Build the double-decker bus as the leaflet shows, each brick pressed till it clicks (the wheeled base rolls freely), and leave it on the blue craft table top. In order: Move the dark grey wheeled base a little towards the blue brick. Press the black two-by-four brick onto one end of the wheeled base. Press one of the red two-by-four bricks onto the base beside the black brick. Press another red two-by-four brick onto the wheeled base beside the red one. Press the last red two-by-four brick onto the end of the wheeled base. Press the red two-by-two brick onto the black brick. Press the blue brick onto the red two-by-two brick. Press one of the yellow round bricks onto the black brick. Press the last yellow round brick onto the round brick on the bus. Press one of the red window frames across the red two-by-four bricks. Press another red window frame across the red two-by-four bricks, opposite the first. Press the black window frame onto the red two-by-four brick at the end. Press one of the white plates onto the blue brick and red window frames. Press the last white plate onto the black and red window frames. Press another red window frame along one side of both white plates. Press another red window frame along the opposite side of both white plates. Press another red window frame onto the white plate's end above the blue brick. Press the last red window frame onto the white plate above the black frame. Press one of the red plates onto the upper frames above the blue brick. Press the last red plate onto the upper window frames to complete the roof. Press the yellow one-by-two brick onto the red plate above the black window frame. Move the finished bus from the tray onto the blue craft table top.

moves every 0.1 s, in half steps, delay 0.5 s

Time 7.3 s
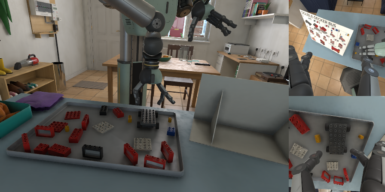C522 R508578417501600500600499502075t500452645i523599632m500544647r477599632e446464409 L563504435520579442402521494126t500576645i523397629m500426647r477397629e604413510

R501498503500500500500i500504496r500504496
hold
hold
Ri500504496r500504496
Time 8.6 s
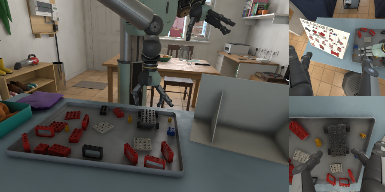C522 R508578417502600500600498497076t500452645i523598633m500546647r477598633e445465409 L563504435519576439402522497126t500576645i523397629m500426647r477397629e605413510

R506550506
R503544504
R501532503i500504496r500504496e516516499
R499520502
R501512503 L500498504
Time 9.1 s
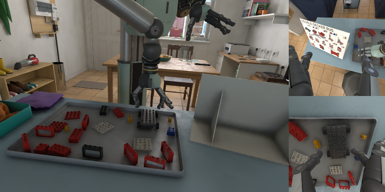C522 R509583418501600500600499497076t500452645i523598633m500546647r477598633e448469408 L563504435519576439402522497126t500576645i523397629m500426647r477397629e605413510

hold
hold
Rt500501500i500505495m500499500r500505495
Rt500504500m500495500
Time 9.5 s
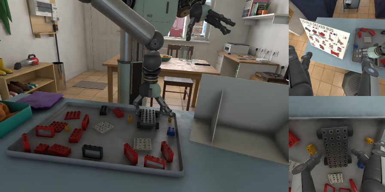C522 R509592418502600500600498497076t500452645i523597634m500546647r477597634e451473408 L563504435519576439402522497126t500576645i523397629m500426647r477397629e605413511

hold
Rt500504500m500495500
Rt500504500m500495500
Rt500505500m500495500
Rm500495500
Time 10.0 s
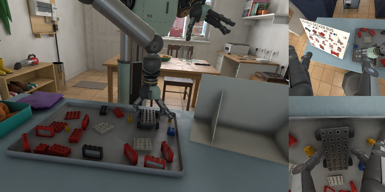C522 R509593418502600500600498497076t500452645i523597634m500546647r477597634e451474408 L563504435519576438402522497126t500576645i523397629m500426647r477397629e605413511

Rt500505500m500495500
Rt500502500m500496499
Rt500509499i500503498m500486497r500503498
Rt500516497i500499500m500476494r500499500
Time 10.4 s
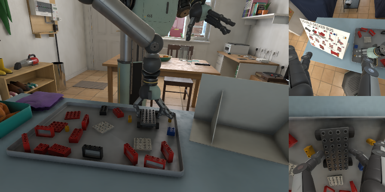C522 R509593418502600500600498497065t500457645i523598633m500539647r477598633e451474408 L563504435519576439402522497126t500576645i523397629m500426647r477397629e605413511

Rt500519497i500496503m500473493r500496503
R499496502t500520496i500494505m500473493r500494505
R501488498i500493505m500473493r500493505
R502476492i500493505r500493505
R506460480500508500500i500494504m500472493r500494504
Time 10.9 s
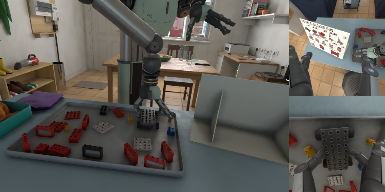C522 R509593418502600500600498497059t500459645i523599633m500536646r477599633e451474408 L563504435519576439402522497126t500576645i523397629m500426647r477397629e605413511

R508452468500518500500i500494504r500494504
R510474455500528500500
R512502447500532500500
R510520460499528502500
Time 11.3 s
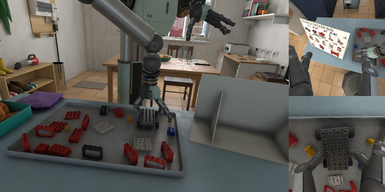C522 R509592418502600500600498497058t500461645i523592638m500536646r477592638e450473408 L563504435519576439402522497126t500576645i523397629m500426647r477397629e605413511

R507520479500520500500
R504514493498510499500
hold
hold
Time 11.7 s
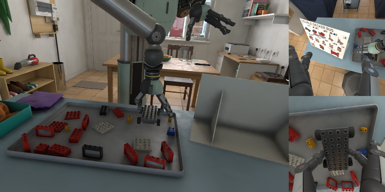C522 R511586409502600500598498481058t500461645i523586642m500536646r477586642e449471408 L563504435519576438402522497126t500576645i523397629m500426647r477397629e605413511

R499498502500500500500
hold
hold
hold
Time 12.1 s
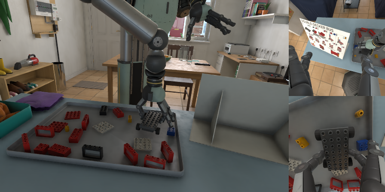C522 R512590405502600499595498469058t500461645i523585643m500536646r477585643e451473408 L563504435519577439402522497126t500576645i523397629m500426647r477397629e605413511

hold
R500506504e514498499
R501514507499500502500e519504499 Le500498500
R502514505501500503500
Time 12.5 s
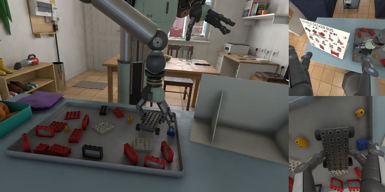C522 R512590404502600500595498469058t500461645i523585643m500536646r477585643e451473408 L563504435519576439402522497126t500576645i523397629m500426647r477397629e605413511

R503508504t500514498m500479496
R501504503t500505499m500493499
Rt500499500m500500501
Rm500501500
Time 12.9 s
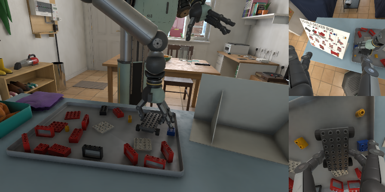C522 R512592405501600499595499469058t500461645i523585643m500536646r477585643e453473408 L563504435519576438402522497126t500576645i523397629m500426647r477397629e604413511

Rt500499500
Rt500499500m500500499
R499498502499502502500t500497500m500502500
Rt500495500i500506496m500505500r500506496
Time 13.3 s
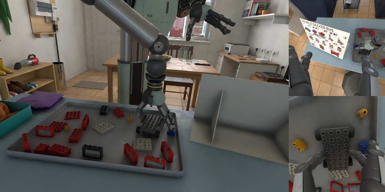C522 R512593405501600500595500469061t500459645i523585643m500538647r477585643e454475408 L563504435519576439402522497126t500576645i523397629m500426647r477397629e604412511

R501498503500500500500t500496500i500509494m500506500r500509494
Rt500498500i500510493m500504500r500510493
Ri500510493r500510493
Rt500498500i500509493m500502500r500509493
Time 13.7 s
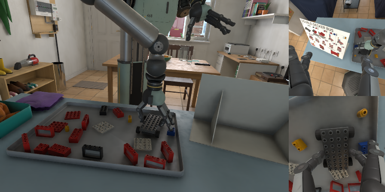C522 R512593405500600500595500469063t500458645i523585643m500539646r477585643e454474408 L563504435519576439402522497126t500576645i523397629m500426647r477397629e604412511

R499496502i500507494r500507494
R495486504i500505496m500501500r500505496
R491474509500502500500t500502500m500498500
R475464516500508500500t500506500m500494500
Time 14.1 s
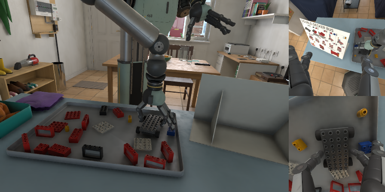C522 R512593405500600500595500469071t500455645i523595636m500544647r477595636e454475408 L563504435519576439402522497126t500576645i523397629m500426647r477397629e604412511

R460460524500518500500t500510500m500491500
R450464530500528500500t500502500m500497500
R444474534500534500500t500507500i500499501m500489499r500499501
R440482536500536500500t500501500i500500499m500498500r500500499
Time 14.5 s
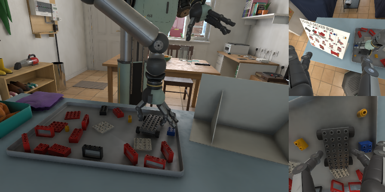C522 R511591406500600500595500468073t500454645i523601631m500545647r477601631e452473408 L563504435519576439402522497126t500576645i523397629m500426647r477397629e604412511

R440488536499536502500t500505500m500496500e445494514
R440490536499536502500t500505500m500494500e446496517
R440492536500536500500t500511499i500499501m500483497r500499501e439500522
R437496537502536501500t500502500i500504497m500501500r500504497e437506525
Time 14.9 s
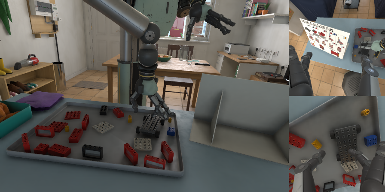C522 R499583412501600500585499448057t500461645i523602630m500535646r477602630e439470410 L563504435519576438402522497126t500576645i523397629m500426647r477397629e604412511

R437498537502536501500m500505501e440502527
R437500539500538500500e437508534
R439500538500538500500i500503497r500503497e436516541
R440500536500536500500
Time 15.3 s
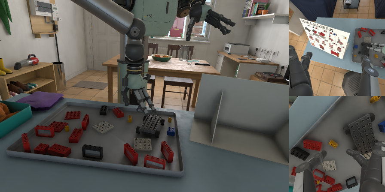C522 R488582419500600499571499429045t500466645i523598633m500529646r477598633e425470414 L563504435519577439402522497126t500576645i523397629m500426647r477397629e604413511

R438500535500536500500
R437502537500536500500i500503497r500503497
R440504536500536500500
R453506529500532500500
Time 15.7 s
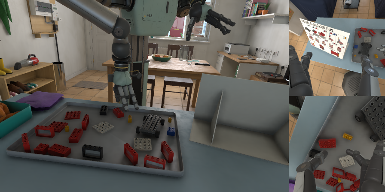C522 R473582427500600500545500411050t500466645i523601631m500533647r477601631e411472422 L563504435519577439402522497126t500576645i523397629m500426647r477397629e605413511

R463508523502526501500
R482504513500516500500
R494502506
hold
